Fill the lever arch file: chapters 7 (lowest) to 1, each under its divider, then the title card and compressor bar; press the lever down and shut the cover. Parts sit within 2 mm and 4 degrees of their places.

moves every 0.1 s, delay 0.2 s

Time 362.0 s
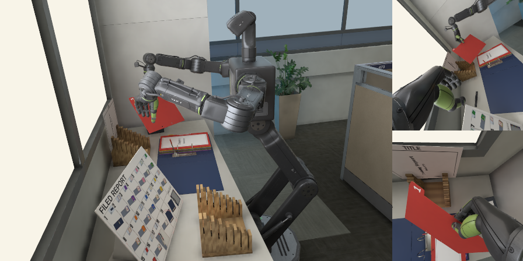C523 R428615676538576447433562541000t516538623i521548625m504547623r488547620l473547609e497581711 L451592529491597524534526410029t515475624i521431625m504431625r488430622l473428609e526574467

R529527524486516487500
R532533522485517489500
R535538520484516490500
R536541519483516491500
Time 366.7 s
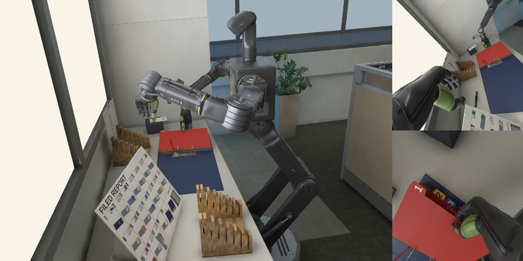C523 R465675689500555416489583554000t515536623i521548624m503547623r488547621l472550609e534590729 L451592529491597524534526410029t515475624i521431625m504431625r488430622l473428609e526574467

R502500499
R503500499502501499500t502527488i498483491m502492495r500498499
Rt500510497i499494498m501498499r500499500l500499500
Rt500499500i500501500m499501500r500501500l500501500
Rt500497500i500503500m496503500r500503500l500503500
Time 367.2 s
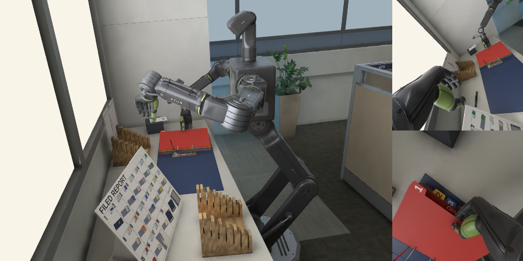C523 R466675690499555416490583555000t515536623i521548624m506547624r488547621l472550609e534590729 L451592529491597524534526410029t515475624i521431625m504431625r488430622l473428609e526574467

Rt500496499i500505500m498505499r500505500l502501499
Rt500496500i500508499m499512501r500508500l501509500
Rt500497500i500511498m500510501r500507500l499509500
Rt500499501i500511497m501508502l499507500
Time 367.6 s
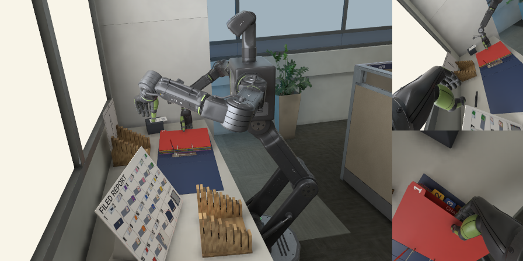C523 R466676690499556417490583555005t515531623i521552626m502551623r488551621l473552609e534590729 L451592529491597524534526410029t515475624i521431625m504431625r488430622l473428609e526574467

R500498504t500503501i500505500m500508503r500506500l499505500
R499494521503500501500i500500501m501508503
R498487536505500501500m501508503
R497477527506499501500t500502500m501502501
